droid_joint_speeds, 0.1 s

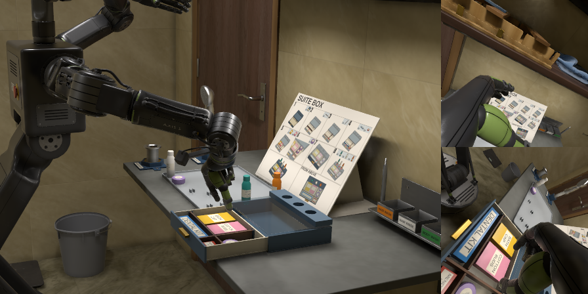R joints 62 99 -80 71 139 -82 -130, 299 -600 106, 29 -4 -96, 5 100 -3, 35, tips 15 12 124, 15 80 125, 7 44 74, -10 40 66, -21 39 59. L joints 114 12 -56 114 58 -92 143, 369 -123 550, 29 -87 -39, -95 -31 -2, 96, tips 15 12 123, 21 -106 124, 4 -106 125, -13 -107 122, -28 -104 102. Torso joints 445. Camera -328 -1829 598, 44 86 -25, 89 -45 2

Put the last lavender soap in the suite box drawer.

[0.00, 0.23, 0.10, 1.02, -0.07, 0.51, 0.57, 0.64, 0.000, 0.000, 0.000, 0.000, 0.000, 0.000, 0.000, 0.000, 0.000, 0.000, 0.000, 0.000, 0.000, 0.000, 0.000, 0.00, -0.01, 0.00, 0.00, 0.00, 0.00, 0.00, 0.00, 0.000, 0.000, 0.000, 0.000, 0.000, 0.000, 0.000, 0.000, 0.000, 0.000, 0.000, 0.000, 0.000, 0.000, 0.000, 0.000]
